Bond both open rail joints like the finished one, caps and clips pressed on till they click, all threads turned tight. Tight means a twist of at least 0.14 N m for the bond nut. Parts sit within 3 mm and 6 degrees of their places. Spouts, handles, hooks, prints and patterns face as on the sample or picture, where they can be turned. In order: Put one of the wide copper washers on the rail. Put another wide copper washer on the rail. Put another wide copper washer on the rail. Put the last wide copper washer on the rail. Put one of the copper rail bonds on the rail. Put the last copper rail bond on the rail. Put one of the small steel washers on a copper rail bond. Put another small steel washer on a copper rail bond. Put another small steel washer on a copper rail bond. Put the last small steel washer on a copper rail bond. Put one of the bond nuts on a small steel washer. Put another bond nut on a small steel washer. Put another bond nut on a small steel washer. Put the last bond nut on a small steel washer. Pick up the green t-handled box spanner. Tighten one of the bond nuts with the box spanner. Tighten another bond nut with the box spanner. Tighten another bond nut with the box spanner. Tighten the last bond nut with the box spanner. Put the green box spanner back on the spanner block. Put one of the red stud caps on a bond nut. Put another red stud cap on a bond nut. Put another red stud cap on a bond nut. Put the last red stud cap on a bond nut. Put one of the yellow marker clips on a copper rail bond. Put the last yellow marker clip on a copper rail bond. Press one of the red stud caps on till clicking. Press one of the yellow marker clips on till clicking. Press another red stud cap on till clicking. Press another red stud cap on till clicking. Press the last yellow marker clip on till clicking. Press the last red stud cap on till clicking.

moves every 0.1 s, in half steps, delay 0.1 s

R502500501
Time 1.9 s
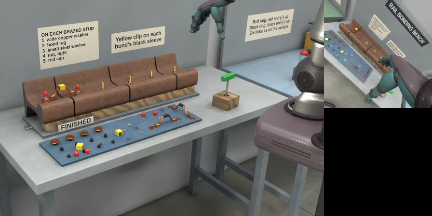C524 R543590608500600500424500566096t515488623i521606624m504606625r487607622l472604602e617511526

B504501497
B516503488
B532506476
R495502505 B545509465
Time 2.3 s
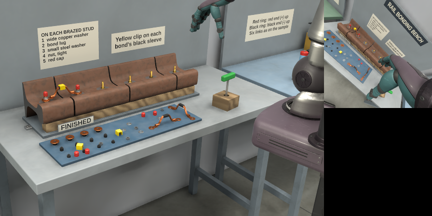C524 R543590611500600500426499567096t515488623i521606624m504606625r487607622l472604602e615511527

B554511459
B557511457
B554510459
B546508465
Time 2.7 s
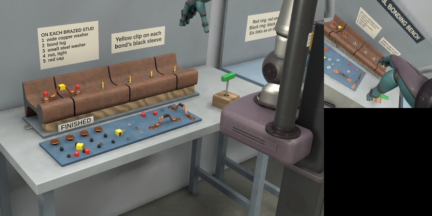C524 R533590633500600500434500575096t515488623i521606624m504606625r487607622l472604602e597511539

B534506474
B519503485
hold
hold
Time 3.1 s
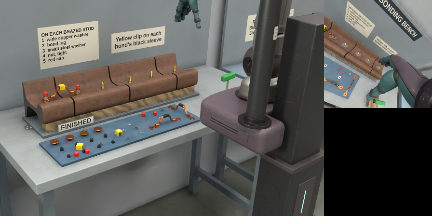C524 R529590646500600500440500580096t515488623i521606624m504606625r487607622l472604602e586511549

hold
hold
hold
hold
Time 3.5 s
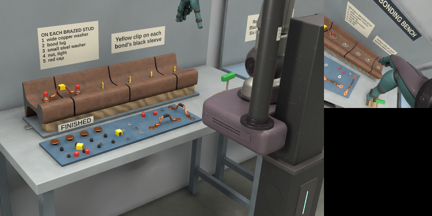C524 R530590645500600500440500580096t515488623i521606624m504606625r487607622l472604602e586511549

hold
hold
hold
Ri501500500r500492501l500499501
Ri502500500m501500500r500462496l502480507
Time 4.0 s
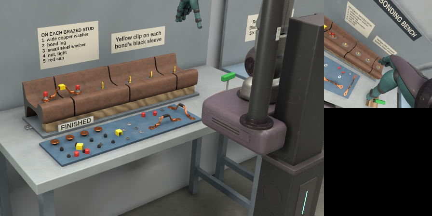C524 R530590645500600500440500580096t515488623i521606624m504606625r487606622l472604602e586511549

Rm502500500r502437471l505448498
Ri502500500m502500500r502447450l507438471
Rr502474452l505459452
Rr501496473l502487464
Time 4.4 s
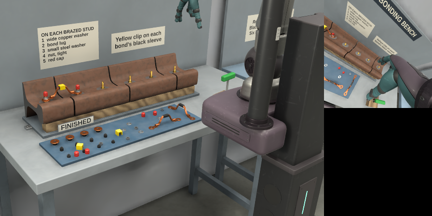C524 R530590645500600500440500580096t515488623i524605624m506606625r489541583l478542589e586511549

Rl500500483
hold
R491498493t500511501i500485501m500488500r500500499l501501497
R475492485500498500500t500512501r500500499
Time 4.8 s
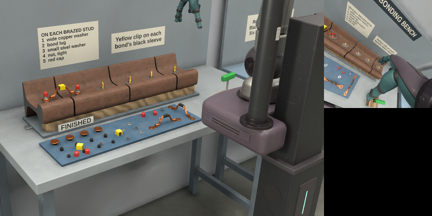C524 R530590645500600500440500580096t515488623i524605625m506606625r490540567l478538561e586511549

R449490467t500514501i500488500m500488500
R420490451500496500500t500512500i500489500m500488500l500500499
R399494436500496500500t500512500i500488500m500488500
R385498428500494500500t500512500i500488500m500488500
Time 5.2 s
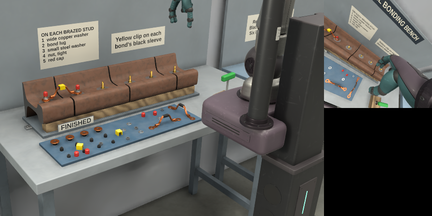C524 R521589639500600500438500579066t515506624i524585626m506588625r490540566l479539560e586511549

R381500427500494500500t500511500i500495500m500488500
R380500425499494502500t500509500i500495500m500495500
R380502425499494502500t500502500m500495500
R380504425499494502500t500502500i500497500
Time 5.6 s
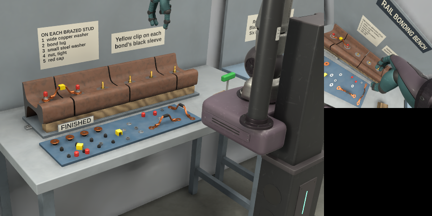C524 R501589627501600500436500577043t515518624i524576626m506577625r490540566l479539560e585511552

R378506424499494502500t500507499i499495499m500494499r500500499l500500499
R378506424499494502500t500502500i500499500m500499500r500500499l501500500
R380508425499494502500r500500501l501500500
R380508425500494500500r500500501l500500501
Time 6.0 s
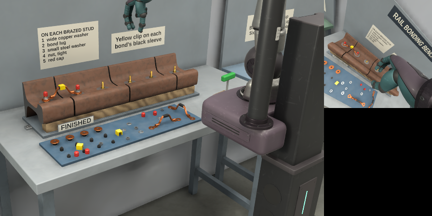C524 R480590615500600500433500574036t515522624i524572625m506573625r490540565l479539559e579511559

R382510425500494500500i500501500
R385512428
R399514436499496502500
R422516451501496502500
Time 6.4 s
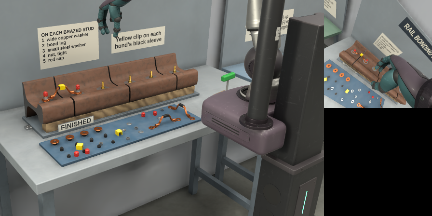C524 R460592602501600500431501572039t515520624i524574625m506574625r490540566l479539560e566513568

R451512468
R478506483
hold
hold
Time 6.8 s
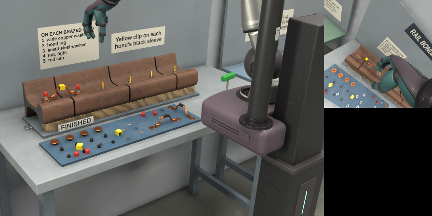C524 R451594597500600500430500571039t515520624i524574625m506574625r490540566l479539560e557515570

hold
hold
hold
R506498500
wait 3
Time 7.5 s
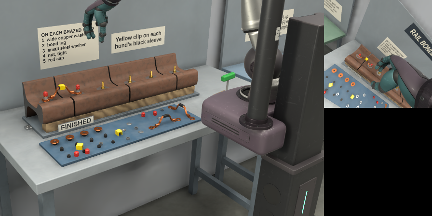C524 R451594597500600500430500571039t515520624i524574625m506574625r490540566l479539560e557515570

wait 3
R504514499
R504530501
R504542501
R501542502
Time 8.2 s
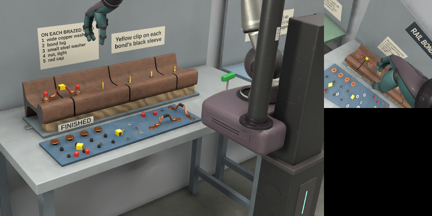C524 R452597597500600500430500571039t515520624i524574625m506574625r490540566l479539560e557515571

R502530501
hold
hold
hold
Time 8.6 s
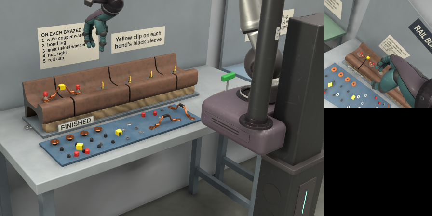C524 R451602597500600500430500571039t515520624i524574625m506574625r490540566l479539560e555516571

hold
R504502501
R504508501e499510504
R504518501e499520504
R502528499e499532502
R502538499e500542500
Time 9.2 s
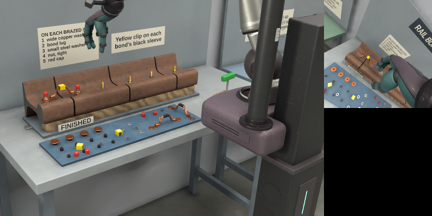C524 R451603598500600500430500571039t515520624i524574625m506574625r490540566l479539560e555517572

R502548499e498550499
R502560499e496554501
R502564499e495556503
R504560499e498556501
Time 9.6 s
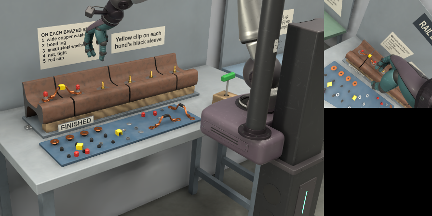C524 R451611598500600500430500571039t515520624i524574625m506574625r490540566l479539560e555525572

R504556499e498556501
R504550499e500554500
R502550499e498554499
R502548501e500554500
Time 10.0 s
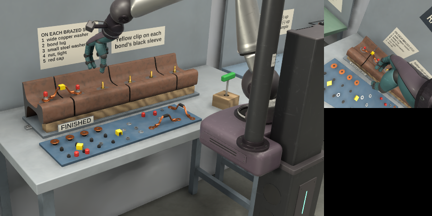C524 R452622597500600500430500571039t515520624i524574625m506574625r490540566l479539560e554534572

R502552501e498554499
R504550501e500554500
R504554499e500554500
R502550499e500554500
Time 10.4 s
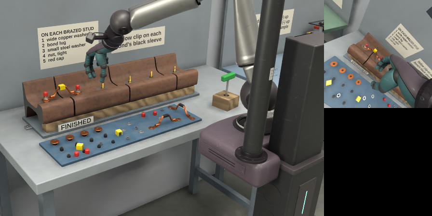C524 R451630598500600500430500571039t515520624i524574625m506574625r490540566l479539560e554543572

R502552499e498554499
R502550501e498554499
R504552501e499554502
R504554501e499554502
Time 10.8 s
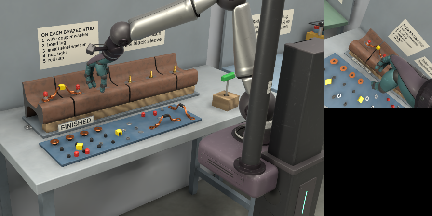C524 R451639597500600500430500571039t515520624i524574625m506574625r490540566l479539560e554552572

R502550499e500554500
R502552499e498554499
R502550499e500554500
R502552501e500554500
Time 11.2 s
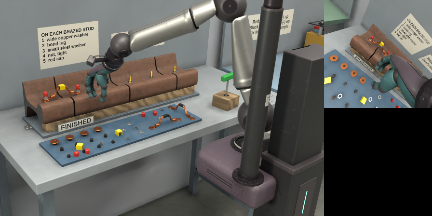C524 R451648597500600500430500571039t515520624i524574625m506574625r490540566l479539560e554561572

R502550501e500554500
R502550501e500554500
R502552499e500554500
R504550499e500554500
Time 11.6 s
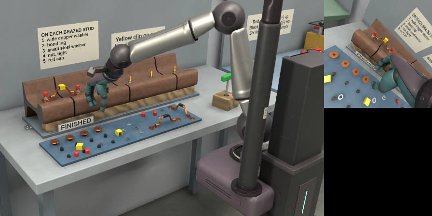C524 R451657598500600500430500571039t515520624i524574625m506574625r490540566l479539560e554570572

R502544499e502552499
R502534501e504546499
R502520501e502532499
hold
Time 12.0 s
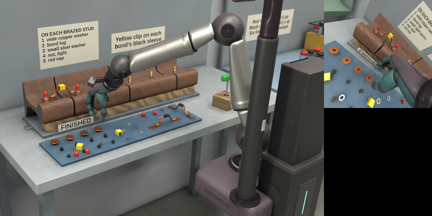C524 R451665598500600500430500571039t515520624i524574625m506574625r490540566l479539560e555579572

hold
hold
R502502499
hold
hold
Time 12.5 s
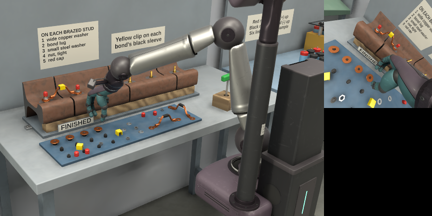C524 R451666598500600500430500571039t515520624i524574625m506574625r490540566l479539560e555581571

hold
R504516501498500499500
R504532501
R504548501
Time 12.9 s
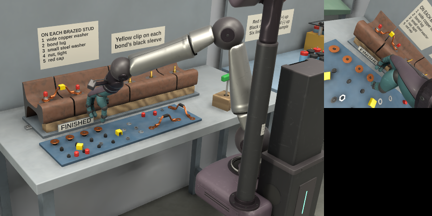C524 R452668598500600500430500571039t515520624i524574625m506574625r490540566l479539560e555581572

R504552499
R504546499
R504536499
R502522501
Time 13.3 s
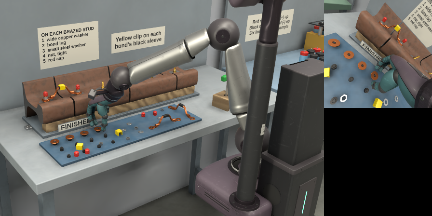C524 R452676598500600500430501571039t515520624i524574625m506574625r490540566l479539560e552582572

hold
hold
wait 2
Rt500505500i500495500m500495500
hold
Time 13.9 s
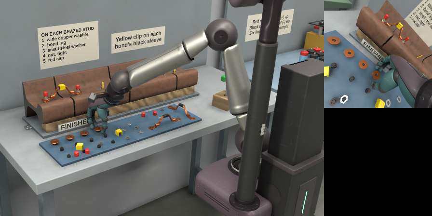C524 R452678598500600500430500571039t515520624i524574625m506574625r490540566l479539560e550583573

Rt500505500i500495500m500495500
Rt500505500i500495500m500495500
Rt500504500i500495500m500495500
Rt500504499i500498499m500498499r500500499l500500499
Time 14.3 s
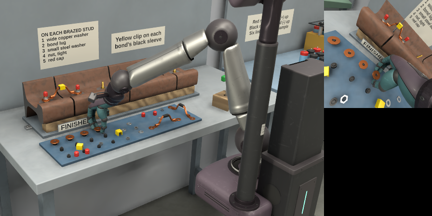C524 R452678598500600500430500571027t515526625i524568625m506568625r490540566l479539560e550583573

Rt500505499i500497499m500498499r500500497l501500497
hold
Rt500505499m500498500r500500497l501500497
Rt501504499r500500497l500500498
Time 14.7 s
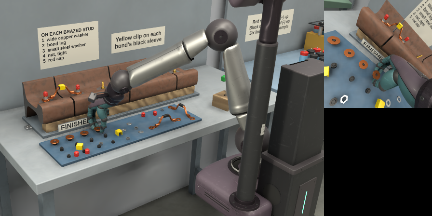C524 R452678598500600500430500571023t515528624i524566625m506565625r490540564l479539558e550583573

Rr500501498
Rr500501498l500501499
Rl500501499
hold
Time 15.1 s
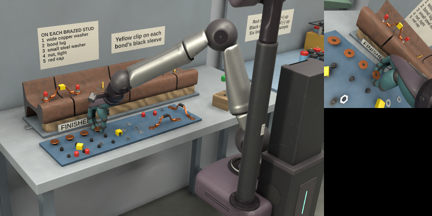C524 R452678598500600500430500571023t515528624i524566625m506565625r490541561l479540556e550583573

R502496501
R502490501
R502478501
R502456501500496500500
R501434502500492500500
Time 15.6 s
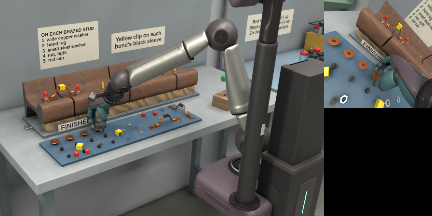C524 R452677598500600500430500571023t515528624i524566625m506565625r490541561l478540555e551582572

R503406513500486500500
R501388527500482500500
R501380548500480500500
R500386566500480500500
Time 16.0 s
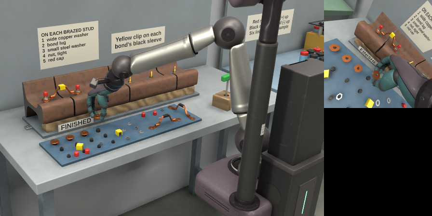C524 R452664600500600500425500566023t515528624i524566625m506565625r490541561l478540555e556580572

R499402587499480502500
R497422605499480502500
R498444620500480500500
R497464628500478500500
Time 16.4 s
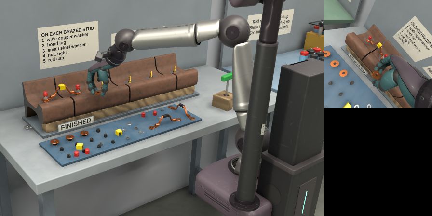C524 R451647612500600500418500557023t515528624i524566625m506565625r490541561l478540555e560580577

R498484632500478500500e484536587
R498500634499480502500
R499514631499480502500
R500526618499482502500
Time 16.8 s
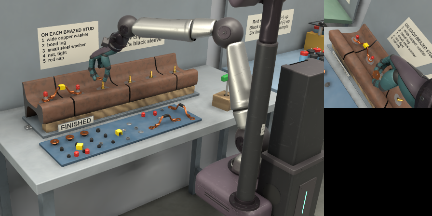C524 R450643634501600499412501547023t515528624i524566625m506565625r490541561l478540555e557586590

R500534587500486500500
R501536556502492501500t500505499i499497499
R501526525i499496499m500498499
Rt500504499i499497499
